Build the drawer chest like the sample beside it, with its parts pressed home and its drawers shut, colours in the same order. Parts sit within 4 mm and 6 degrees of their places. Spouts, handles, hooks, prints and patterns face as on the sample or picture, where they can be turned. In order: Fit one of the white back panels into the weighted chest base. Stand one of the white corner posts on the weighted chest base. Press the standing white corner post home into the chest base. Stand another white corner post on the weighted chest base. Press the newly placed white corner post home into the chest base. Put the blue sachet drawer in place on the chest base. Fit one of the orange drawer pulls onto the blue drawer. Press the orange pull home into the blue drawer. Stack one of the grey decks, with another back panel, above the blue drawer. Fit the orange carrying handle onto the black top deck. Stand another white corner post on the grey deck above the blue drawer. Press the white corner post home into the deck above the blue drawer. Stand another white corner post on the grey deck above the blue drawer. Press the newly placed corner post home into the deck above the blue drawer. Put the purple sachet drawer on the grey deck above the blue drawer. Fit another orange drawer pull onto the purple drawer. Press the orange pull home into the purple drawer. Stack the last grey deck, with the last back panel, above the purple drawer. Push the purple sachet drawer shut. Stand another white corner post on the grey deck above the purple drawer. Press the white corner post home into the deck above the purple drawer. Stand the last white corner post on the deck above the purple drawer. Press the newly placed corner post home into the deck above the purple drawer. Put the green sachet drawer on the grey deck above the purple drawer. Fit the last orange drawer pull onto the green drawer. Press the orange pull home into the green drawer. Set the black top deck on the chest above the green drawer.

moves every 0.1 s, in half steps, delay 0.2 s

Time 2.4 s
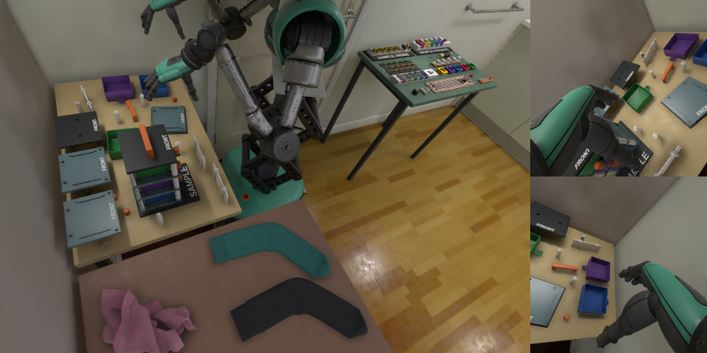C553 R439634487501600500400501497096t515488623i521606624m504606625r487607622l472604602e493643543 L459636414500600500600500501096t515512623i521394624m504394625r487393622l472396602e538647389

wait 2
Ri501500500r500489501l500498501
Ri502500500m501500500r500458494l502476507
Ri502500500m502500500r502437467l506446496
Rm502500500r503450448l507440468
Rl505463455
Rr501497480l501490465
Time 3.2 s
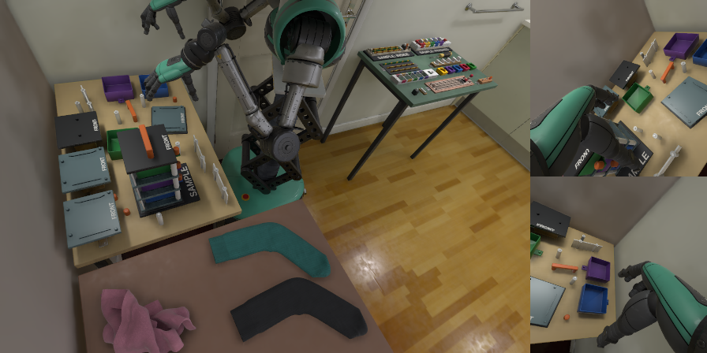C553 R439634487501600500400501497096t515488623i523605624m505606625r489549602l476561605e493643543 L459636414500600500600500501096t515512623i521394624m504394625r487393622l472396602e538647389

Rl500500486
Rr500501495l500501494
L493500493e503492492
Rr500500498 L482502479500502500500e507480476
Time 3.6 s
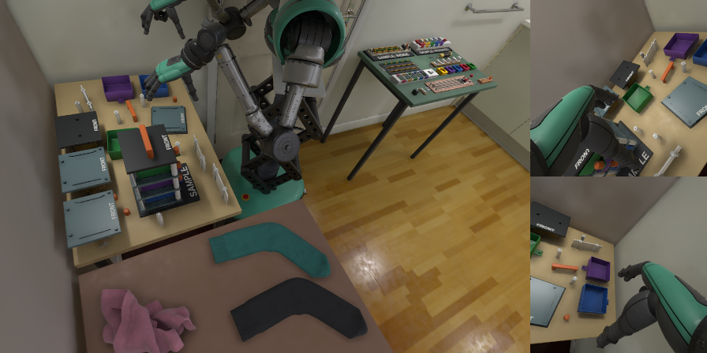C553 R439634487501600500400501497096t515488623i523606624m506606625r490539570l478538562e493643543 L459636414500600500600500501096t515512623i521394624m504394625r487393622l472396602e538647389

Rr500500499 L480502458e511480475
L490500436503502500500e516490484
L504494422
L514490415500502500500
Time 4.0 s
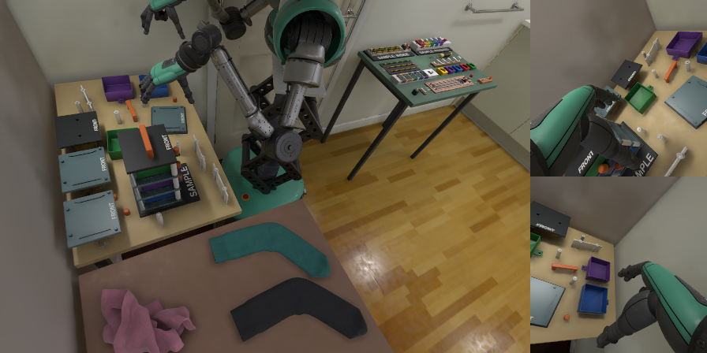C553 R439634487501600500400501497096t515488623i523606624m506606625r490540566l479539560e493643543 L456637408500600500600500500096t515512623i521394624m504394625r487393622l472396602e541644384

L517492418
L514498426499498501500
L511502441
L508504455497496500500
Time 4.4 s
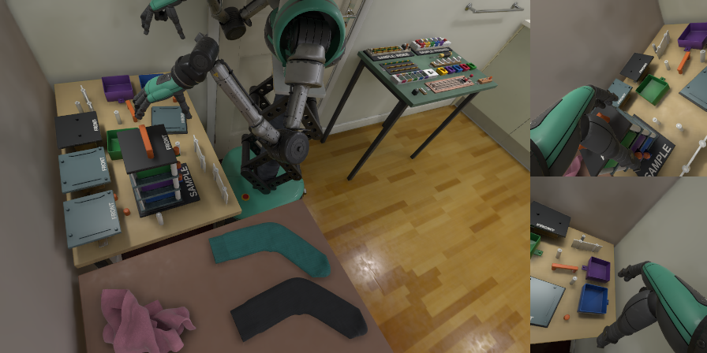C553 R439634487501600500400501497096t515488623i523606624m506606625r490540566l478539560e493643543 L459636390500600501600500499096t515512623i521394624m504394625r487393622l472396602e545644384

L506504469
L503504486
Lm497503501
hold
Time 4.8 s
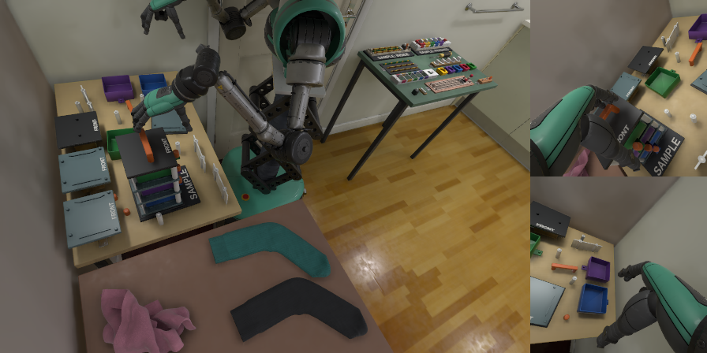C553 R439634487501600499400501497096t515488623i523606624m506606625r490540566l478539560e493643543 L460636382499600500600501501096t515512623i521394624m506392625r487393622l472396602e547644384

Lm498503501
R500500500e500494506 L500500500m498503501
Re504490510 L500492500m498503501e501486499
R500500500e511486511 L500480500m499503501e503474497
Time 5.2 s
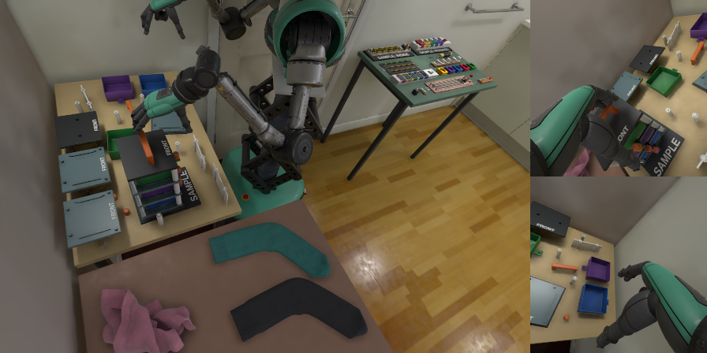C553 R439634487501600499400501497096t515488623i523606624m506606625r490540566l478539560e493643544 L460636381499600500600501501096t515512623i521394624m504392625r487393622l472396602e547643384

Re517482511 L501470501m499503500e504466496
Re521478513 L501466501m501500500e506462497
Re521478513 L501468501m501498500e506462497
Re520478511 L500470500e506464497
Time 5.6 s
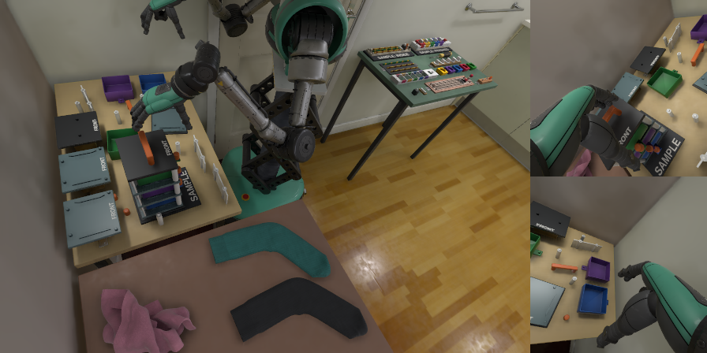C553 R439634487501600500400501497096t515488623i523606624m506606625r490540566l478539560e496639546 L460631381500600500600500501096t515512623i521394624m503396626r487393622l472396602e547637383

R500500500e516482507 L499476501e504470499
Re510488504 L499484501e504480499
hold
hold
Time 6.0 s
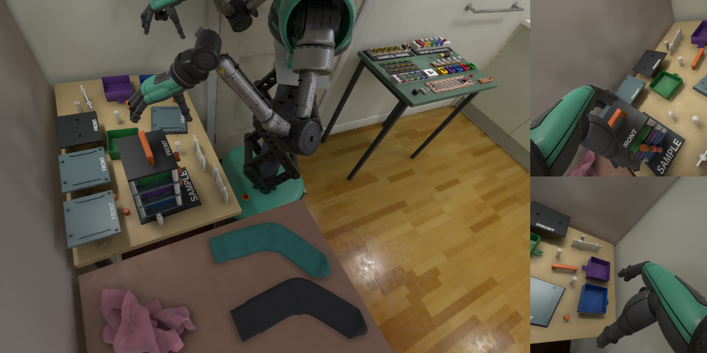C553 R439633487501600499400501497096t515488623i523606624m506606625r490540566l478539560e499635548 L460625381500600500600500502096t515512623i521394624m504394626r487393622l472396602e548630382

hold
hold
hold
hold
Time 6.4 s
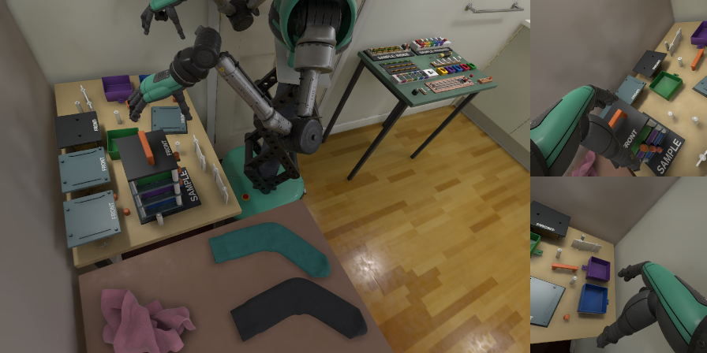C553 R439634487501600500400501497096t515488623i523606624m506606625r490540566l478539560e499635548 L460625381500600500600500502096t515512623i521394624m504394626r487393622l472396602e548630382

R500498503
R500498506 B500501502
R499500510500502500500 B499501504
R499500513 B499502506
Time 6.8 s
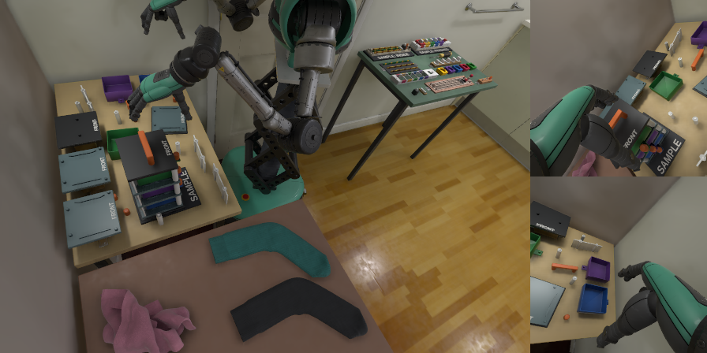C553 R439634487501600499400501497096t515488623i523606624m506606625r490540566l478539560e499635548 L460625381500600500600500502096t515512623i521394624m504394626r487393622l472396602e549630382

R499498516500502500500 B499502507
R499498518500504500500 B499503508
R496500521500504500500 B499503509
R496500524500504500500 B499504510
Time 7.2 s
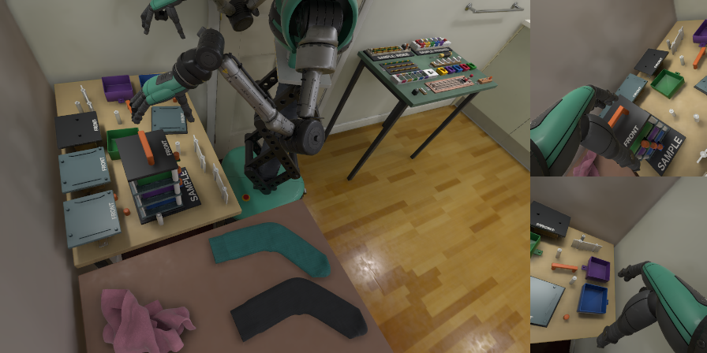C553 R439634487501600499400501497096t515488623i523606624m506606625r490540566l478539560e499635548 L463625379500600500600500503096t515512623i521394624m504394626r487393622l472396602e551630381

R497498528500506500500 B498504512
R497498531500506500500 B498505514
R497498534500506500500 B498505515
R497500537500506500500 B498506516
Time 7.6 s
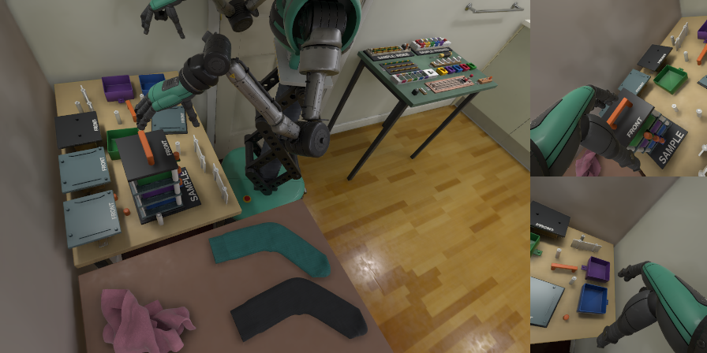C553 R439634487501600499400501498096t515488623i523606624m506606625r490540566l478539560e499636547 L467625374500600500600500507096t515512623i521394624m504394626r487393622l472396602e556630379

R494500540500506500500 B497506517
R494498542500508500500 B497506518
R494498545500508500500 B497507519
R494500548503508500500 B497507520
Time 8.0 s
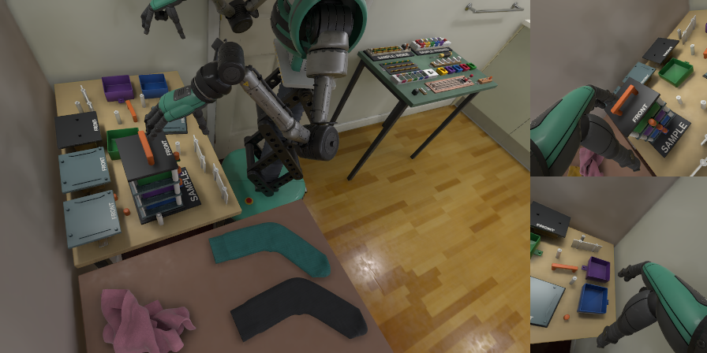C553 R439634487501600499400501497096t515488623i523606624m506606625r490540566l478539560e499637547 L474625368500600500599500512096t515512623i521394624m504394626r487393622l472396602e563630377

R493498547503508500500 B497507521
R493498550500508500500 B497507521
R493500552500508500500 B497508522
R494498554500510500500 B497508523
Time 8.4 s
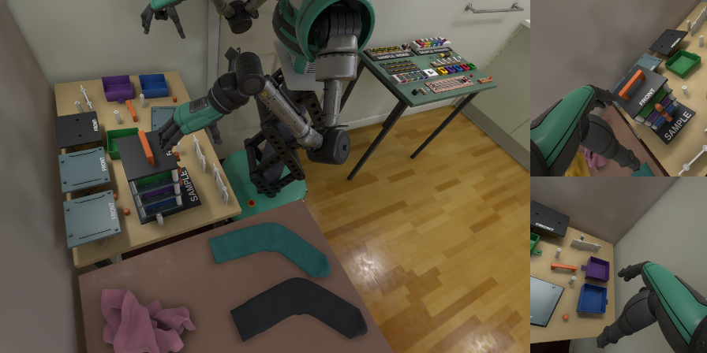C553 R439634487501600500400501497096t515488623i523606624m506606625r490540566l478539560e499637546 L483625360500600500598500518096t515512623i521394624m504394626r487393622l472396602e571630375

R494498554500510500500 B496508524
R493498555500510500500e510498538 B496509524
R494500557500510500500 B496509524
R494498557500510500500 B497509525
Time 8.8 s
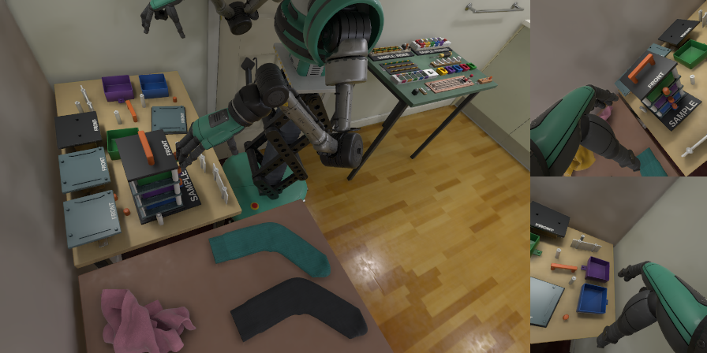C553 R439634487501600499400501497096t515488623i523606624m506606625r490540566l478539560e499638546 L494625352500600500597500524096t515512623i521394624m504394626r487393622l472396602e581630373

R492498557501510501500 B496508525
R490500558503510500500 B496509525
R493500558501510499500 B496509525
R494498559500510500500 B497509525
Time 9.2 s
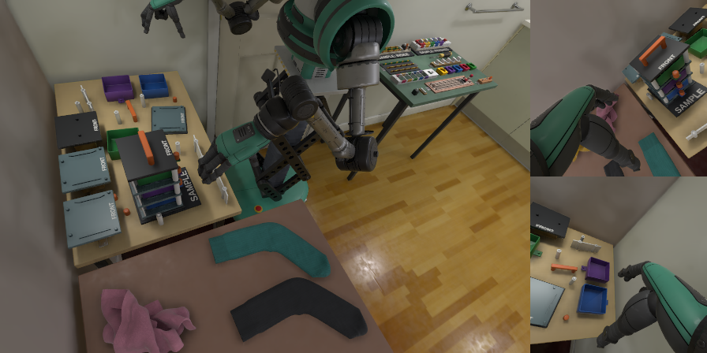C553 R438634487500600499400500497096t515488623i523606624m506606625r490540566l478539560e499638545 L506625344500600500595500532096t515512623i521394624m504394626r487393622l472396602e591630372

R494498557500510500500 B496508525
R492500557500510500500 B496508524
R492500557500510500500 B496508524
R493498555500508500500 B497509524
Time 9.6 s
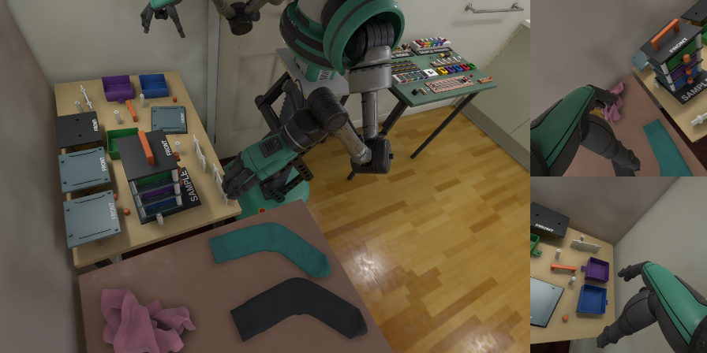C553 R439634487501600499400501497096t515488623i523606624m506606625r490540566l478539560e500638545 L519625338500600500592500539096t515512623i521394624m504394626r487393622l472396602e602630371

R493498552501508501500 B497508524
R493498550501510501500 B497508523
R493500550501510499500 B497508522
R494500551501508499500 B497508521
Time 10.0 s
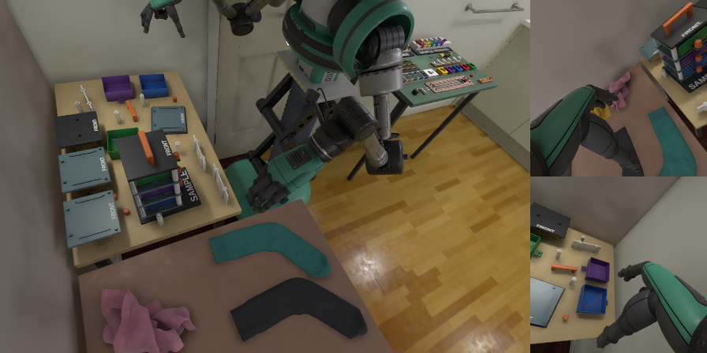C553 R438633488500600499400500497096t515488623i523606624m506606625r490540566l478539560e502638543 L532625332500600500589500545096t515512623i521394624m504394626r487393622l472396602e612630372

R494498548500508500500 B497507520
R493498544500508500500e516496527 B497506519
R494500542500506500500 B497506518
R494500540500506500500 B497506517
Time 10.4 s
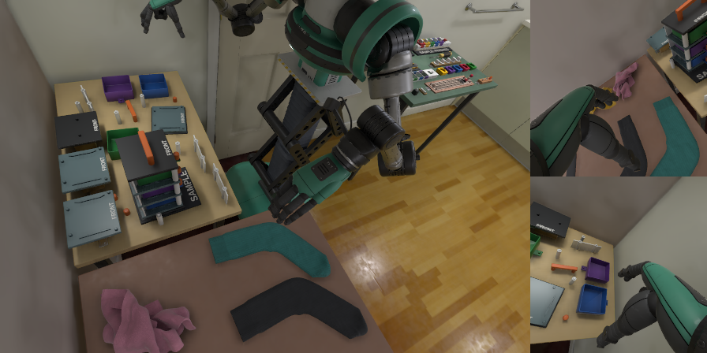C553 R438633488501600499400501497096t515488623i523606624m506606625r490540566l478539560e503637542 L543625328500600500586500551096t515512623i521394624m504394626r487393622l472396602e620630372

R494500537501506501500 L500500500 B498506516
R494498534501506501500 B498505515
R494498531500506500500 B498505514
R496500530500506500500 B498505513
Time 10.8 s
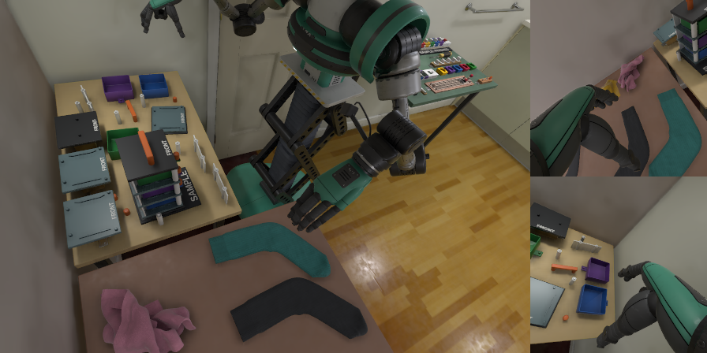C553 R438634488500600499400500497096t515488623i523606624m506606625r490540566l478539560e505637541 L552625325500600500584500555096t515512623i521394624m504394626r487393622l472396602e627630373

R497500525 B498504512
R499498521500504500500 B498503510
R497500520 B499503508
R497502517500504500500 B499503507
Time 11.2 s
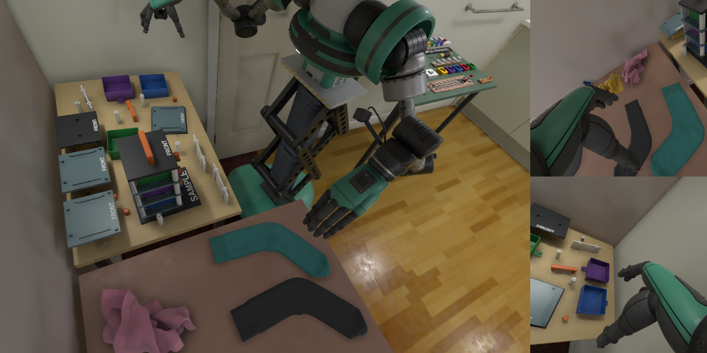C553 R438633487500600499400500496096t515488623i523606624m506606625r490540566l478539560e506637540 L559625323500600500581500558096t515512623i521394624m504394626r487393622l472396602e632630374

R496500513 B499502506
R499498507 B500501504
R500498506 B500501502
R499500504
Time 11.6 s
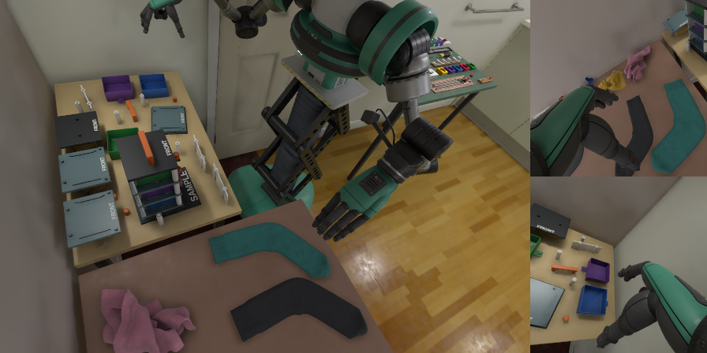C553 R438634487500600499400500497096t515488623i523606624m506606625r490540566l478539560e507637539 L563625322500600500580500560096t515512623i521394624m504394626r487393622l472396602e634630375

hold
hold
hold
R501482499t500505501i500492501m500495500
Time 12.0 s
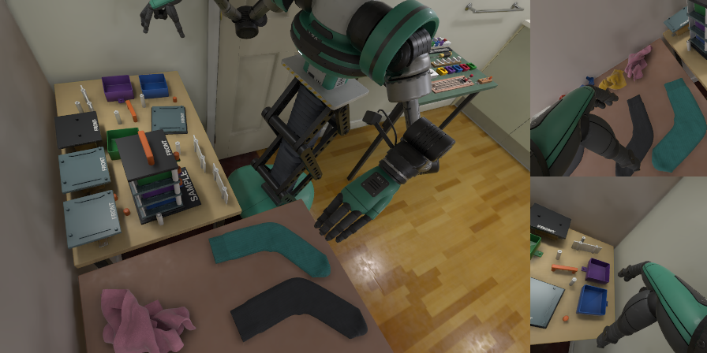C553 R438634488500600499400500496096t515488623i523606624m506606625r490540566l478539560e507637539 L564625322500600500580500560096t515512623i521394624m504394626r487393622l472396602e635630375

R501472493500498500500t500510501i500486501m500489500
R507490473500494500500t500511501i501486500m500488500
R514522452500492500500t500513500i501489500m500488500
R518546436499488501500t500512500i500488500m500488500
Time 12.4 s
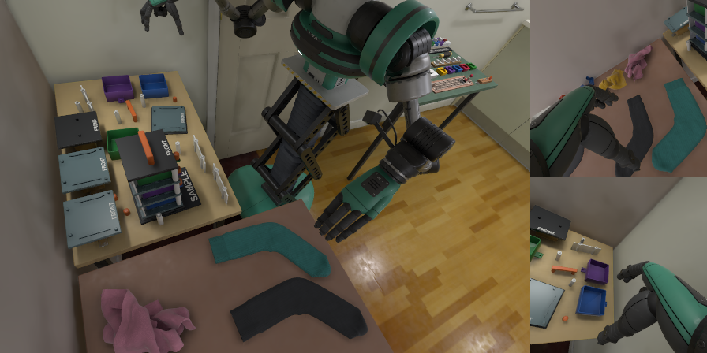C553 R439630486500600499400500495086t515495624i523594626m506598625r490540566l478539560e504636538 L564625322500600500580500560096t515512623i521394624m504394626r487393622l472396602e635630375

R521562431499488501500t500512500i500487500m500488500
R527566428499488501500t500513500i500488500m500488500
R532564428500488503500t500511500i500495500m500488500
R538558428499490501500t500509500i500495500m500495500
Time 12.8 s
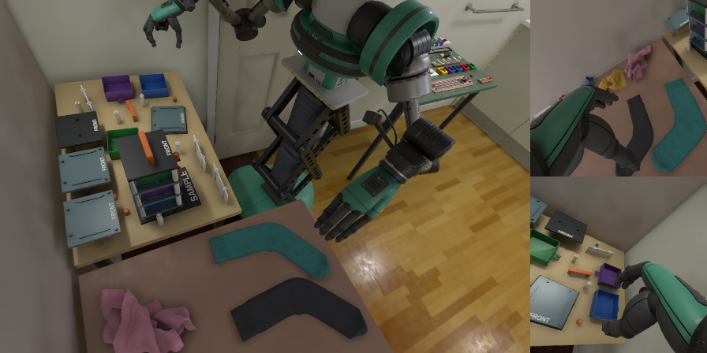C553 R443641473500600499401500487056t515510624i524578625m506583625r490540566l478539560e508640535 L564625322500600500580500560096t515512623i521394624m504394626r487393622l472396602e635630375

R544554428499490501500t500502500m500495500
R548550426499492501500t500503500i500498500
R554548426500494500500t500506499i499497499m500495499r500500499l500500499
R556544426500494500500t500501500i499500500m500499500r499500500l501500500
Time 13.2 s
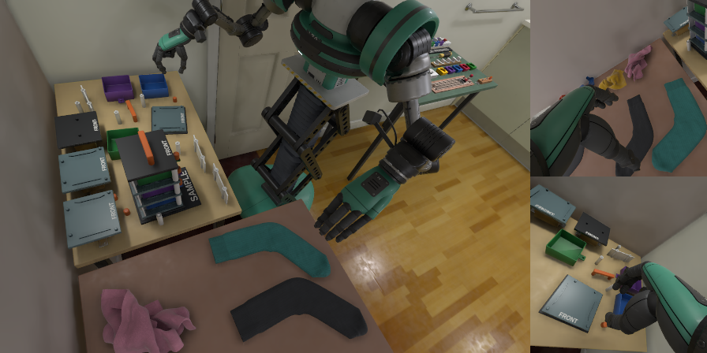C553 R451653457498600499402498480039t515519624i524572625m506574625r490540566l478539560e511643530 L564625322500600500580500560096t515512623i521394624m504394626r487393622l472396602e635630375

R558540428499494501500t500499500i500501500r500500501
R559538426497492500500t500498500r500500501
R556536424499492499500e510512459
R554534421499490501500
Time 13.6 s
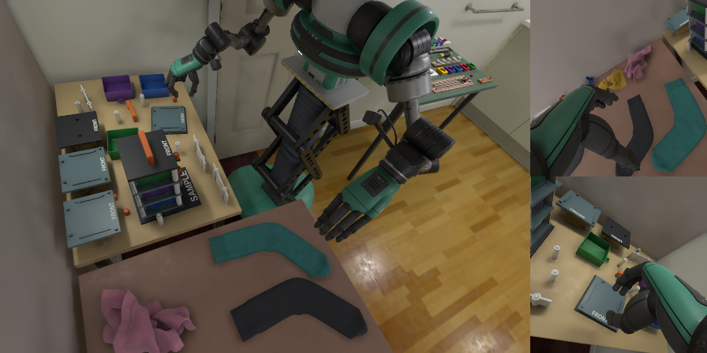C553 R464662441498600499403497476036t515521624i523572625m506572625r490540566l479539560e515647522 L564625322500600500580500560096t515512623i521394624m504394626r487393622l472396602e635630375

R548532418499488501500
R541528414499486501500
R531524412499484501500
R521530428499486501500
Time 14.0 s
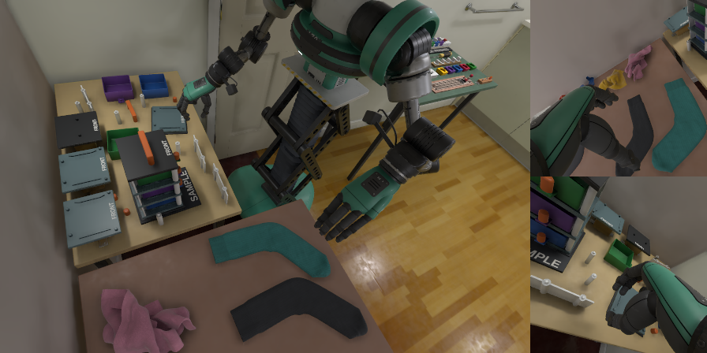C553 R475669423497600498405497468036t515521624i524573625m506572625r490540567l479539560e517649511 L564625322500600500580500560096t515512623i521394624m504394626r487393622l472396602e635630375

R513538448499488501500
R506542472
R501540493
R501524501
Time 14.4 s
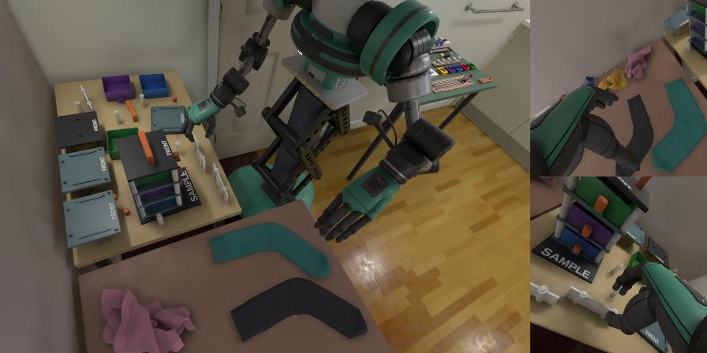C553 R479676409496600498409495459036t515521624i524573625m506572625r490540567l479539560e517649503 L564625322500600500580500560096t515512623i521394624m504394626r487393622l472396602e635630375

R500508503
hold
hold
R497508500t500502500i500498500m500497500
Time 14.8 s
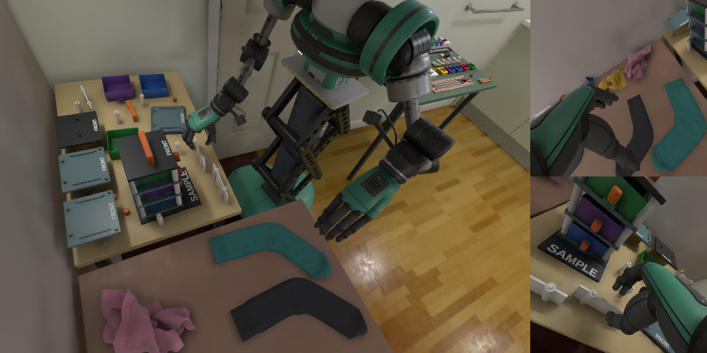C553 R479681409496600497409495459036t515521624i524573625m506572625r490540567l479539560e518650504 L564625322500600500580500560096t515512623i521394624m504394626r487393622l472396602e635630375

R494518500t500504500i500496500m500495500
R496526501i500496500m500495500
R499530501t500504500i500496500m500495500e496500504
R500526500t500503500i500496500m500495500
